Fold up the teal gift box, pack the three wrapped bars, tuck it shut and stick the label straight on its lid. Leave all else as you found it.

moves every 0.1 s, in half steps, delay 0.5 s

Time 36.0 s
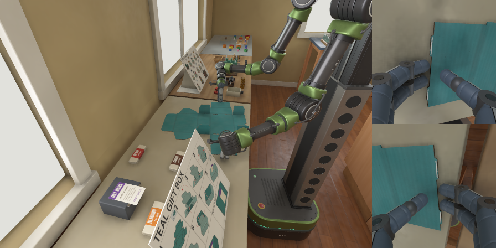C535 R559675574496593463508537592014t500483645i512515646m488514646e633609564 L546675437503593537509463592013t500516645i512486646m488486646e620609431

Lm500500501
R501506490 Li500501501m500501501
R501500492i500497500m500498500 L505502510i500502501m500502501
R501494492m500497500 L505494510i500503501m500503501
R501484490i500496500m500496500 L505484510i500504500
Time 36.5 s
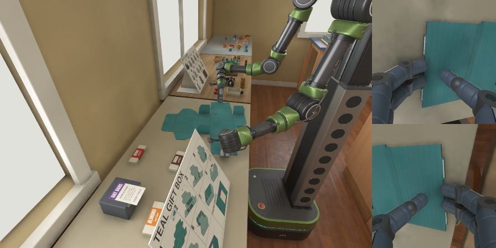C535 R559675571496593463508537593016t500483645i512517647m488517647e633609563 L546675439503593536509463593016t500516645i512483646m488483646e621609432

R503474490i500494499 L505476510m500506499
R503462486498500500500m500493499 L505464514i500507498
R503454480i500491497m500492498 L505456520i500509497m500509497
R502450470i500490497m500490497 L508452528i500510497m500510497
R500454464i500488497m500489497 L508454536i500512496m500512496
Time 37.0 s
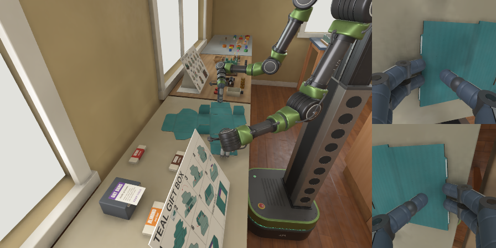C535 R559674571496593464509537593019t500483645i512519648m488519647e634609562 L546674440503593536509464593019t500516645i512480648m488480648e622610432

R499462458i500487496m500487496 L509462542i500513496m500513496
R499472456i500485495m500486496 L509472546i500514495m500514495
R499484460i500485495m500485495 L509484540i500514495m500515495
R500498474496500498500i500486495m500487496 L506498526504500498500i500513496
R505516508506500498500i500492498 L503516492496500498500m500508499
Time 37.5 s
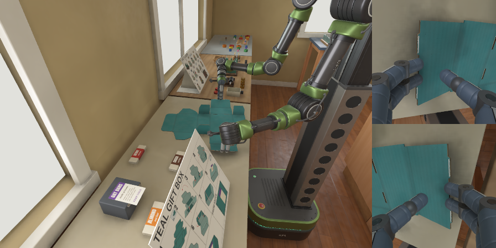C535 R558666569496593464509536593022t500483645i512522649m488522649e636610561 L546667442503593536509464593021t500516645i512478649m488478649e624610433

R509530542516500497500i500499500m500499501 L501530458484500499500i500501501m500502501
R510556557526500498500i500503503m500504503 L498556442474500502500i500497503m500497503
R509576553530500498500i500505503m500506504 L498576446470500502500i500494504m500495504
R508574534532500498500i500506503m500506503 L502574466468500504500i500494503m500494503
R505556514530500498500i500506502m500506502 L503558486470500504500i500494502m500494502
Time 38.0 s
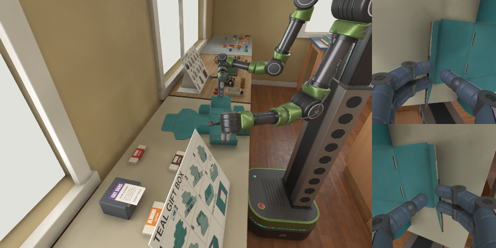C535 R558659563496593464509536593008t500483645i512508643m488508643e637611558 L547659448503593536509464593007t500516645i512492643m488492643e626611435

R504532500522500499500i500505501m500505501 L504534502480500503500i500495501m500495501
R501516492i500504501 L503516508
R501506486 L503506514496500500500t500501500m500498500
R499502484 L503502516
R499500486t500500501 L503500512
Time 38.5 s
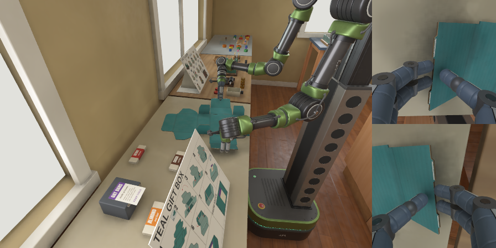C535 R559671572498598480510520598010t500483645i512510645m488510646e637611559 L546671438502598520509480598009t500516645i512490646m488490646e626611435

R501496492 L503496508
R502486494 L502486506
R501474492 L503474508
R501458484 L505458516
R500446474 L506446526
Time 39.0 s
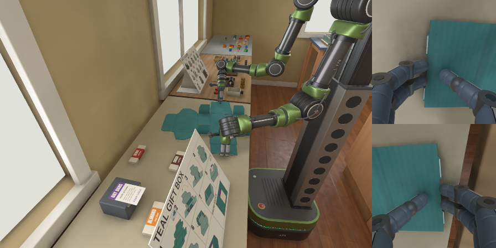C535 R559675571499599490510510599015t500483645i512515647m488515647e639611557 L546675439501599511509489599014t500516645i512485647m488485647e627611436

R499440460i500497499m500497499 L507440540i500503499m500503499
R496440446t500500499i500495498m500495498 L507440554i500505498
R496450432496500500500i500493498m500493498 L508450568504500500500i500507498m500507498
R495462420492500501500i500491497m500490497 L509462580508500499500i500510497m500509497
R494484414488498501500i500489497m500488497 L510484588512500499500i500512497m500512497
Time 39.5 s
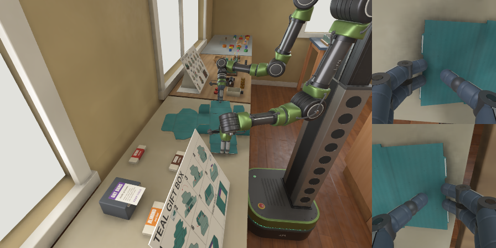C535 R559671569499600490510510599018t500483646i512518647m488518647e640611556 L547672441501599510509490599017t500517645i512482647m488482647e628611437

R494506410482498501500i500488497m500488497 L510506590518500497500i500513497m500512497
R495528416476500500500m500492499 L509528584524500496500m500508499
R495540426472500500500i500499501m500499501 L509540574528500496500m500501501
R496546438470500502500i500504503m500504503 L508546562530500498500i500496502m500496503
R499548448470500504500i500507504m500507504 L507550552530500498500i500493503m500493504
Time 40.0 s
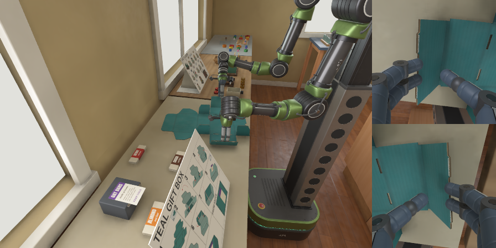C535 R558658559498600491510509599021t500484645i512521648m488522647e642611554 L548658451501600510509490599022t500517645i512478648m488478648e631611438

R499548460474502504500i500509504m500508504 L507550540526500498500i500491504m500491504
R500548470480502503500i500509503m500509503 L506548530520500499500i500492503m500491503
R499540480i500508502m500508502 L503540520i500494502m500491503
R499530486i500506502m500507502 L503530514i500496501m500493502
R501518492i500505501 L503518508i500497501
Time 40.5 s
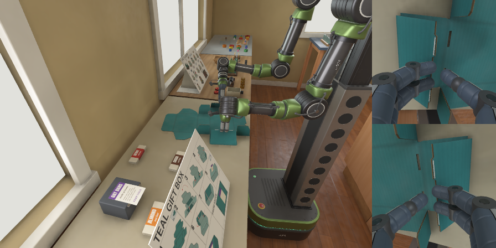C535 R556662541498597475509525596006t500483645i512506643m488506643e643612552 L549662469503597525509475596006t500517645i512494643m488494643e632612440

Rm500504501 Lm500495501
Li500500499
hold
Ri500501500m500502500 Li500501500
Lm500497501
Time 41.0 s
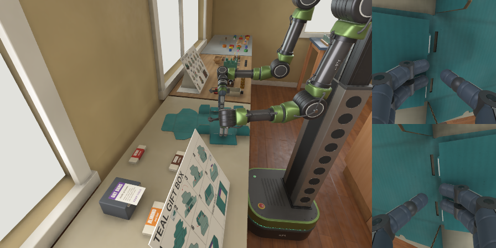C535 R556671535496593463509537592015t500483645i512516647m488515647e642612552 L550672476504593537509463592015t500517645i512485647m488485647e631612440

hold
Ri500500501m500501500
R500488502t500491500i500510500m500511500 L502490498t500509500i500491500m500487500
R502464506t500487501i500515500m500516500 L502474496t500512500i500488500m500482500
R502438506510500499500t500489500i500517499 L502454494496500500500m500481499
R502418502528500496500t500494500i500513499m500511499 L502438496488500501500m500485499
R509416491542500505500i500502500 L500428500474500502500
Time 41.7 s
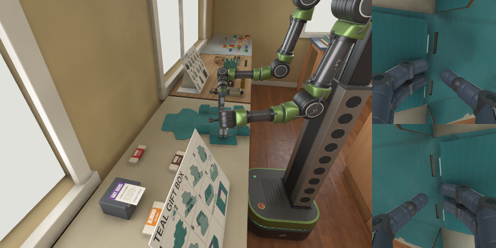C535 R556672534496593463509537592017t500483645i512517647m488517647e642612552 L550673476503593537509463592016t500517645i512484647m488484647e631612440

R527426484545502521500i500496500m500502499 L498426504462500502500m500502500
R549448479537504542500i500494500m500499500 L481434509458500497500i500499500m500508501
R565470478522504557500i500496500m500495501 L453448515461502487500
R573488479512502565500m500494501 L423464519470502476500m500506500
R575498483510502567500 L403478520478502469500m500503500
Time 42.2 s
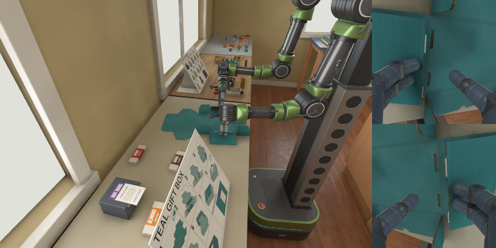C535 R556662535497596472509528595045t500471645i512534646m488533646e644612552 L550665475503594533509467594043t500529645i512473647m488464646e633612440

R577504487513504569500 L397490521484502467500
R581508489515506569500 L399498519486502465500
R584510493516508567500 L411502514488502467500
R584512497516510563500 L429502511492502472500
R568512502513508549500 L452502507495502482500
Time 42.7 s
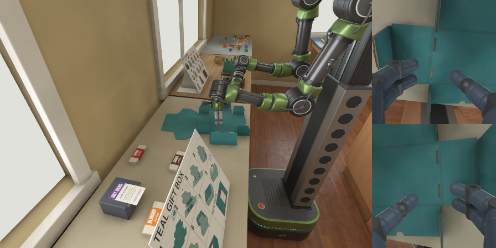C535 R566653531463593493506510599041t500471645i512528646m488530647e670611549 L541653477512599507509492599040t500529645i512472647m488471647e621610443

R542508505508506530500 L476502504497500490500
hold
hold
R502500498
hold
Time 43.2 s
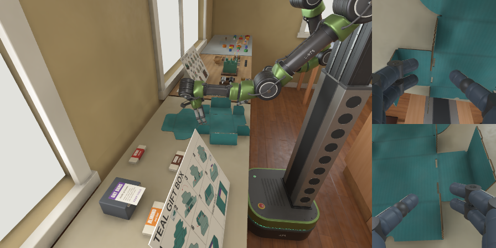C535 R582655529424564505508502600040t500471645i512528646m488528647e705596559 L522653480536593497509499600040t500529645i512472647m488472647e587593450

hold
hold
hold
L504498500
hold
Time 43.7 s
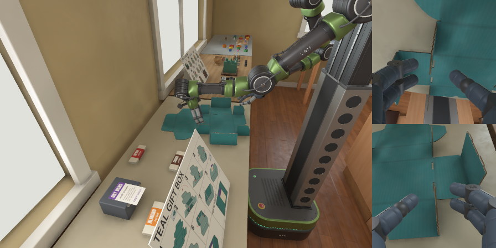C535 R585655530418557508510500600040t500471645i512528646m488528647e709592569 L520654481539592496509500600040t500529645i512472647m488472647e580588451

hold
hold
R502518498t500504500i500496500m500495500 L502518494t500496500i500505500m500504500
R500538498t500505500i500495500 L501536490t500495500i500506500m500505500
R500554498t500505500m500495500 L501550492m500505500
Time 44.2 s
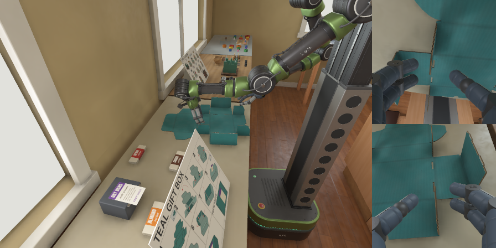C535 R585655530419557508510500600040t500471645i512528646m488528647e709592569 L520654481538592496509500600040t500529645i512472647m488472647e581588451

R500556498t500505500i500495500m500495500 L500552498t500495500i500506500m500505500
R502546500t500505500i500495500m500495500 L500540504t500495500i500506500m500505500
R502530500t500505500i500495500m500495500 L503526508i500506500m500505500
R504516500t500505500i500495500m500495500 Lt500495500i500506500m500505500
R504506500t500505500i500495500m500495500 Lt500496500i500506500m500505500
Rt500505500i500495500m500495500 Lt500496500i500506500m500505500
